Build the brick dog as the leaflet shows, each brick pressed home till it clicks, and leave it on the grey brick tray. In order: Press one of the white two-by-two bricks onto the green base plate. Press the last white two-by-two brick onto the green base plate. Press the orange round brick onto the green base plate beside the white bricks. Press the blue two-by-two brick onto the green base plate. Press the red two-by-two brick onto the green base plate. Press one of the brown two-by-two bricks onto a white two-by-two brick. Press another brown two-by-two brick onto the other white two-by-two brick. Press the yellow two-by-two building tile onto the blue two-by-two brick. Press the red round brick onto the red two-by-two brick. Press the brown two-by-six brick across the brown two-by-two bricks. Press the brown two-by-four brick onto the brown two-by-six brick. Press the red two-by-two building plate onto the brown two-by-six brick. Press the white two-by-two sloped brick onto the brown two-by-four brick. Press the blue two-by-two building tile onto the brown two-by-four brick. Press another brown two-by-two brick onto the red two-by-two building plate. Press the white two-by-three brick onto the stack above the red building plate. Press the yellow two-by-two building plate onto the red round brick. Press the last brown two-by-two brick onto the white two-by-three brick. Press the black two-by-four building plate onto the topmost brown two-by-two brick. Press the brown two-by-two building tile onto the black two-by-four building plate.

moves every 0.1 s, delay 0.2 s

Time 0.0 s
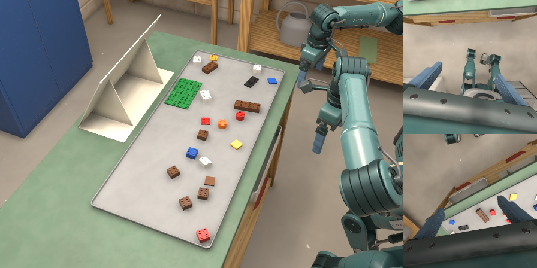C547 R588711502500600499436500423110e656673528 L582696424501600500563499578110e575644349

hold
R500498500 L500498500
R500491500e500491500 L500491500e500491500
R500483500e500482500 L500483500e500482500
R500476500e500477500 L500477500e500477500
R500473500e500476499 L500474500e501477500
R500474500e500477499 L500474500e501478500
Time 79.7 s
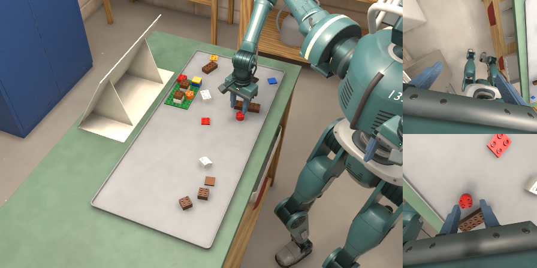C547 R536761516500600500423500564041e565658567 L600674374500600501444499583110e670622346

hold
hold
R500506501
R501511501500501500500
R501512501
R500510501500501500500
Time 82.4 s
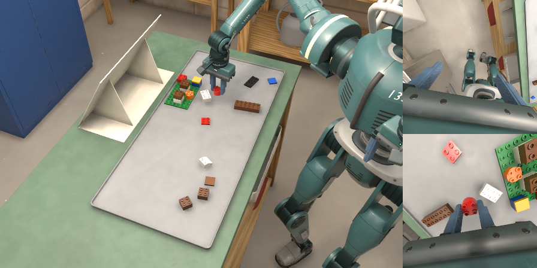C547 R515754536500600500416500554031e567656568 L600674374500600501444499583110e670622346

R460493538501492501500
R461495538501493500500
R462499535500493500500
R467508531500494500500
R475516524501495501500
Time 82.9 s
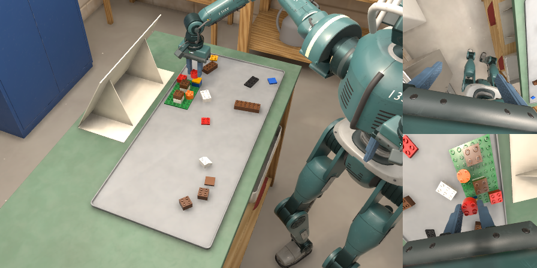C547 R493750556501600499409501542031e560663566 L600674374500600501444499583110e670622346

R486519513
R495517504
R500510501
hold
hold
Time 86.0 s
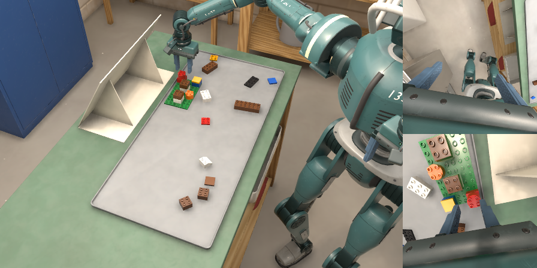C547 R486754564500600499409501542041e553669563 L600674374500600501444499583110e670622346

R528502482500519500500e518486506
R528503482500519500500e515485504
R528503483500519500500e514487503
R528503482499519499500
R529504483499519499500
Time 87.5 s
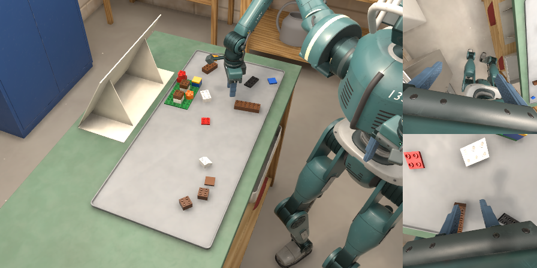C547 R531757536499600500491500600041e574649568 L600674374500600501444499583110e670622346

R526506484500518500500
R520508487500514500500
R514509491499510500500
R507507496
hold
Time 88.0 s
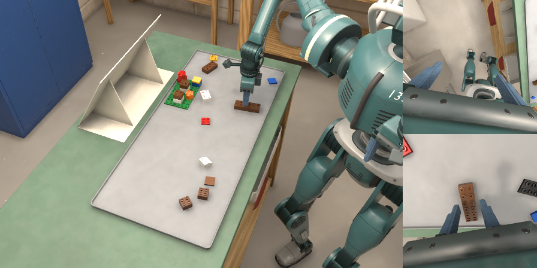C547 R544761528500600500521500598041e574649568 L601674374500600501444499583110e670622346

hold
hold
R500505499500501500500
R501510499
R500511499500501500500
R500510500
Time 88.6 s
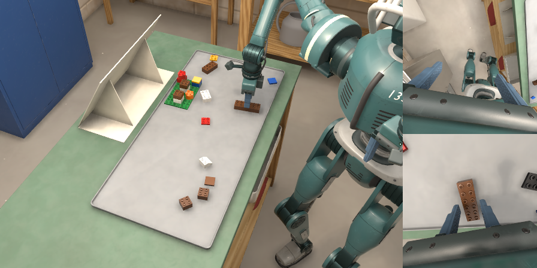C547 R545763527500600500524500597041e573651568 L600674374500600501444499583110e670622346

R500508500
R500506500
hold
hold
R500500500501500500460
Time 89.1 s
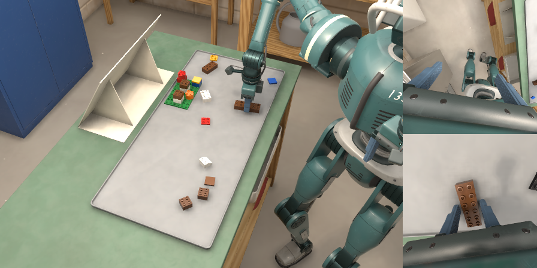C547 R545768527500600500525500597041e569654568 L600674374500600501444499583110e670622346

hold
R500500500500500500500
hold
hold
hold
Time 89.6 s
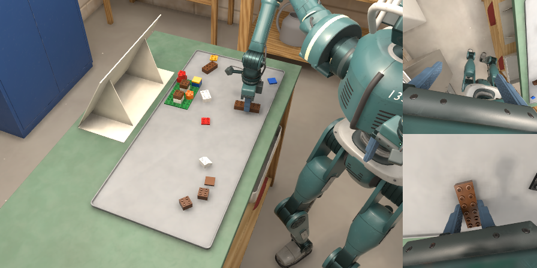C547 R545768527500600500525500597031e569655568 L600674374500600501444499583110e670622346

R497491501500499500500
R493482502500497500500
R485482504500490500500
R477487506500484500500e503496500
R473491508500482500500
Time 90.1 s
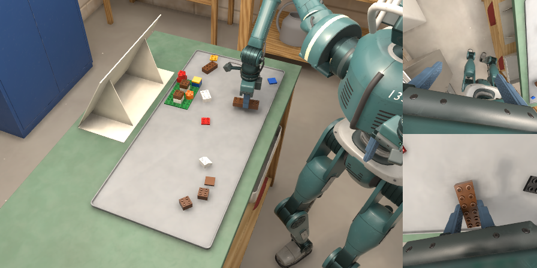C547 R543763528500600500522500598031e571652568 L600674374500600501444499583110e670622346

R473493508500481500500
R473494508500481500500
R472495508500481500500
R472495508500481500500
R472495508500481501500
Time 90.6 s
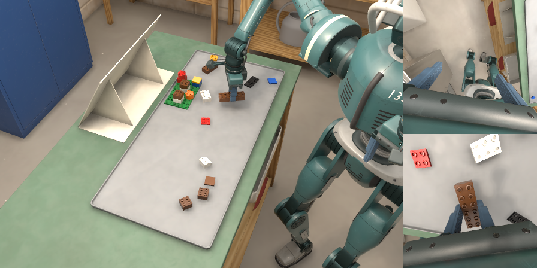C547 R529759532500600500487500599031e570651567 L600674374500600501444499583110e670622346

R472495508500481501500
R472495508501480500500
R472495508501480500500
R472495508500481500500
R472495508500481500500
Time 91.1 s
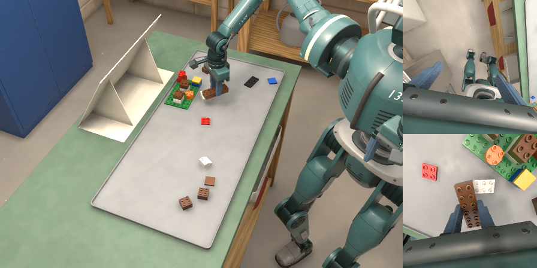C547 R514756536500600500453500588031e566655567 L600674374500600501444499583110e670622346

R472495507500481501500
R472495508500481501500
R472495509500481500500
R472495508500481500500
R472495508501481500500
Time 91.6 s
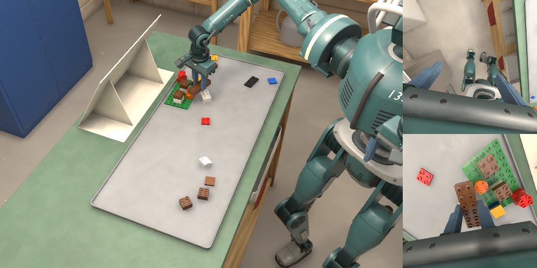C547 R498753540500600500425500566031e560661566 L600674374500600501444499583110e670622346

R473495508501481500500
R474497507500482501500
R482503505500488501500
R490508503
R497506501501499500500
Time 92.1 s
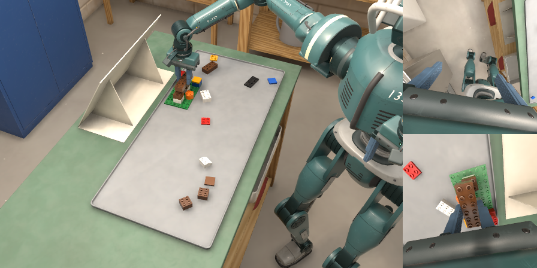C547 R484751544500600499407500537031e552668563 L600674374500600501444499583110e670622346

R499502500
R500500500
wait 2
R500503500499500500500
R500505500
R500505500499500500500
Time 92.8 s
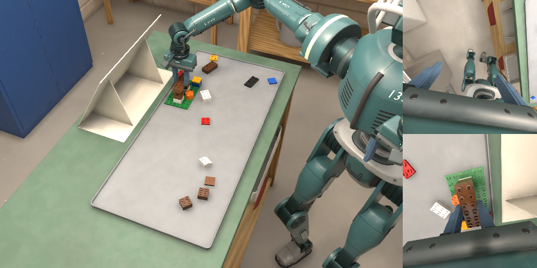C547 R483753545500600500406500535031e550670562 L600674374500600501444499583110e670622346

R500504500
R500503500
R500503500
R500505500
R500508500
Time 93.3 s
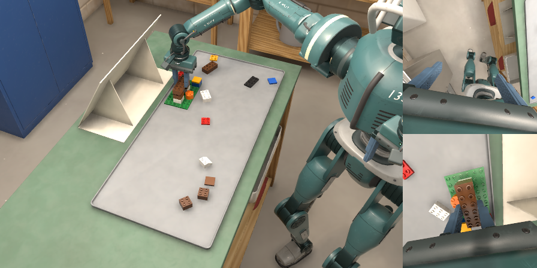C547 R482756545500600499406500535031e549671561 L600674374500600501444499583110e670622346

R500512500
R501516500
hold
R501516500
hold
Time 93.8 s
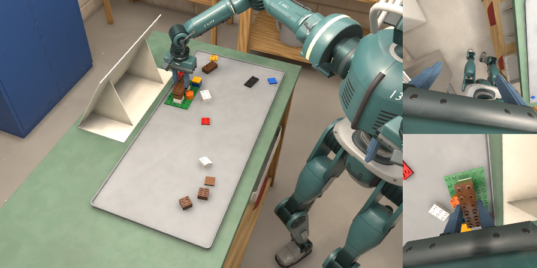C547 R482756545500600499407500536031e549671561 L601674374500600501444499583110e670622346

hold
R501507500
R501500500
R501498500
R501498500499500500500
R500498500499500501500
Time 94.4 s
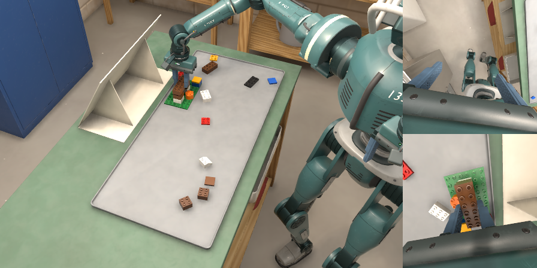C547 R483756545500600499407500536031e550671561 L600674375500600501444499583110e670623346

R500500501
R500502500
R500503500
R500505500
R500507500
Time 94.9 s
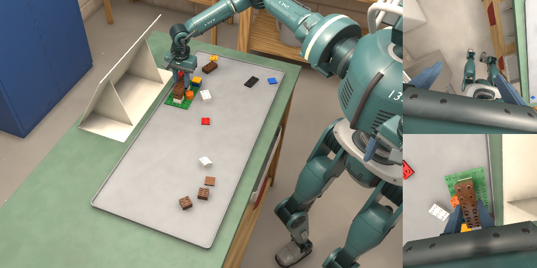C547 R483756545499600498407500535031e550670562 L600674374500600501444499583110e670622346

R500511500
R500514500
R500515500
hold
hold
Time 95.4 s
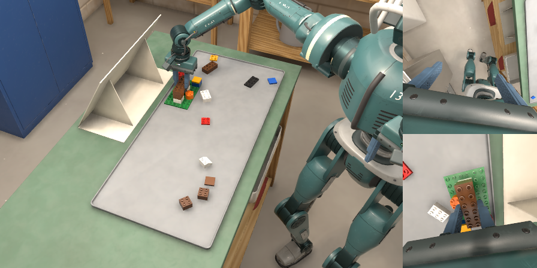C547 R483757545498600498407499536031e549671561 L601674374500600501444499583110e670622346

R500507500
R501502500500500499510
R501501500
R500500500
hold
R500497500
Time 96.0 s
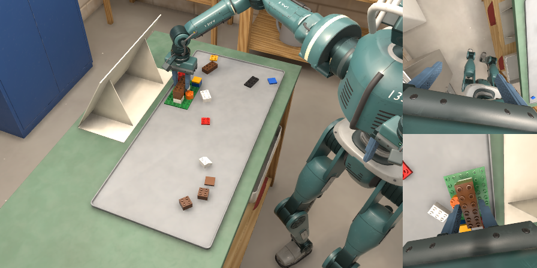C547 R483757545499600498406500535041e550671561 L600674374500600501444499583110e670622346

R500489501
R502479504500501500500
R510477514500505500500e517489509
R519482526500508500500
R524496535500510499500
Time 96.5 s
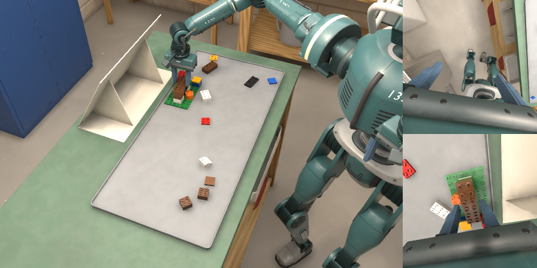C547 R483752546499600498407500536041e551669562 L600674374500600501444499583110e670622346

R527509539500510499500
R527517539500510499500
R526518538501510500500
R527518539501510500500
R526517538500510500500
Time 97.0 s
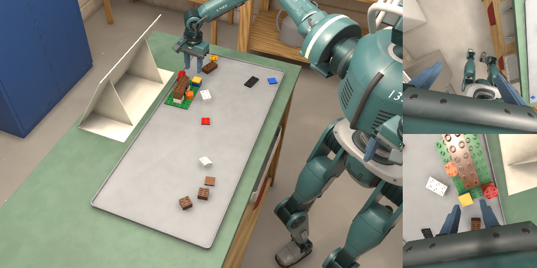C547 R495752563500600498414501551041e561661567 L600674374500600501444499583110e670622346

R523515533500509499500
R519512528501508499500e506503503
R515510521501506500500
R510507514500504500500
R505504508
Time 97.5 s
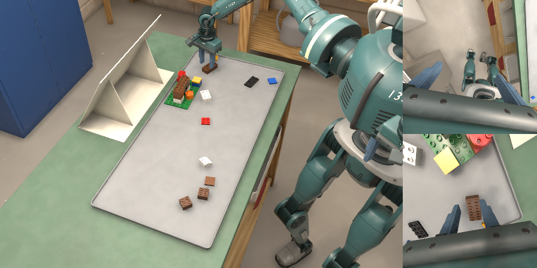C547 R508760582500600500425500566041e566660568 L600674374500600501444499583110e670622346

hold
R500500500
hold
R500500500
R500505500
R499510501500501500500
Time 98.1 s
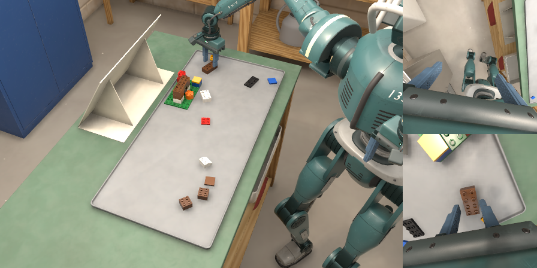C547 R511762586500600500427500568041e567660569 L600674374500600501444499583110e670622346

R499511501
R500510501
R500508500
R500506500
hold
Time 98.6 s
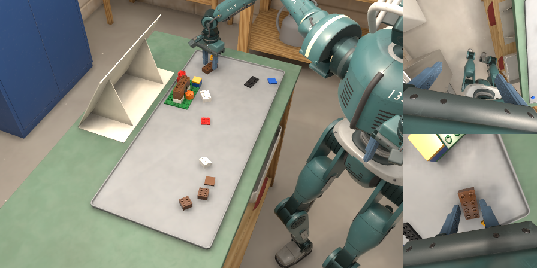C547 R511766587500600500428500569041e564662568 L600674374500600501444499583110e670622346

hold
R500500499500500500460
hold
hold
hold
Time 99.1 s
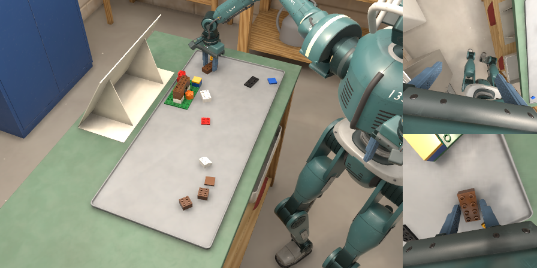C547 R511768586500600500428500569039e564663568 L600674374500600501444499583110e670622346

hold
hold
R500490500
R499479499
R496467495500496500500
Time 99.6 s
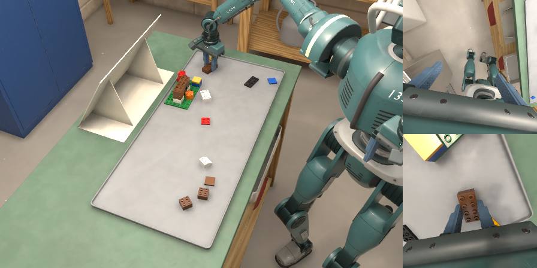C547 R511767586500600500427500569031e564663568 L600674374500600501444499583110e670622346

R492462487500492500500
R485466476500491500500
R478475467500491500500
R474485461500491500500
R473493459500490500500e485510497
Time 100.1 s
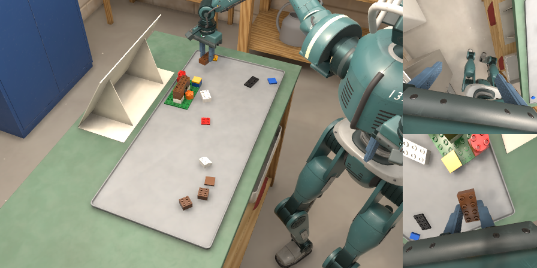C547 R506750579500600500421500561031e569656568 L601674374500600501444499583110e670622346

R473497458500490500500
R472497458500491500500
R472497458500491500500
R473497459499491500500
R476498464499492501500
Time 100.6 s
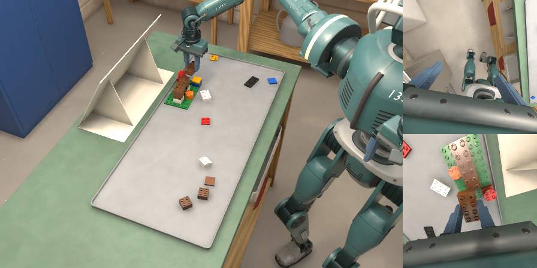C547 R491747556500600500411500546031e560661566 L600674374500600501444499583110e670622346

R481500471500493501500
R489505482
R495509492
R499507498
R500503500
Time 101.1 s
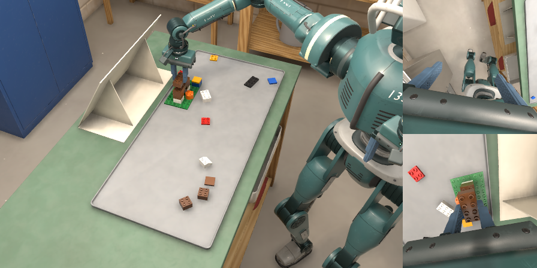C547 R481748541500600500406500535031e550669562 L600674374500600501444499583110e670622346

hold
hold
R500502500
R499505500500500499500
R499505499
R500504500
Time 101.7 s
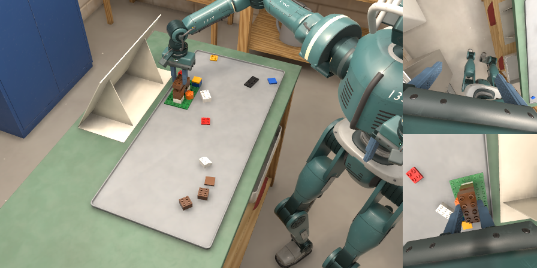C547 R481749541500600500407500535031e550670561 L600674374500600501444499583110e670622346

R500503500
R500503500
R500505500
R500508500
R500512500
